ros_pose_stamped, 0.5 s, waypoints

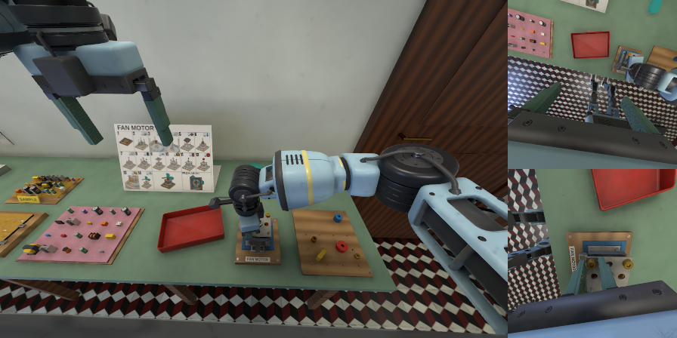R 411 30 110, 0 -1 -100, 97 22 -1, 23. L 377 212 463, 0 0 -100, 0 -100 0, 110. Base. Head 2 42. Camera 146 3 607, 74 3 -67, 3 -100 0
right_pose: {position: {x: 0.4112, y: 0.0302, z: 0.1096}, orientation: {x: 0.623, y: 0.782, z: -0.003, w: 0.000}}
right_gripper: {position: 0.0229}
left_pose: {position: {x: 0.3770, y: 0.2118, z: 0.4632}, orientation: {x: 1.000, y: 0.001, z: -0.001, w: 0.001}}
left_gripper: {position: 0.1100}
base: {forward: 0.0000, left: 0.0000, turn_left: 0.000}
head: {pan: 0.034, tilt: 0.734}

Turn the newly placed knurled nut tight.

right_pose: {position: {x: 0.4106, y: 0.0303, z: 0.1092}, orientation: {x: 0.155, y: 0.988, z: -0.003, w: 0.002}}
left_pose: {position: {x: 0.3769, y: 0.2119, z: 0.4633}, orientation: {x: 1.000, y: 0.001, z: 0.000, w: 0.001}}
base: {forward: 0.0000, left: 0.0001, turn_left: 0.000}
